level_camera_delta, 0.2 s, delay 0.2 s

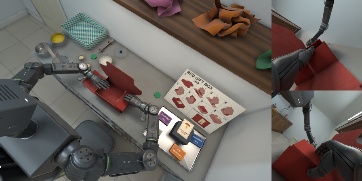R 16 880 305, -57 75 35, -64 -66 39, 53, tips 13 7 104, 17 72 105, 3 72 105, -10 73 102, -23 74 91. L -191 952 433, 41 81 -42, -72 57 40, 22, tips 41 -88 63, 22 -118 85, 4 -129 85, -15 -122 82, -33 -102 73. Base. Camera 967, 8 91 41, 100 -8 0

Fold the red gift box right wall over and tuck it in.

R493519509481500468501t500500500i500500500m500500500r500499500l500500500 L499509498498500502501t501501501i500498497m500500500r500501501l498503503 B500500500
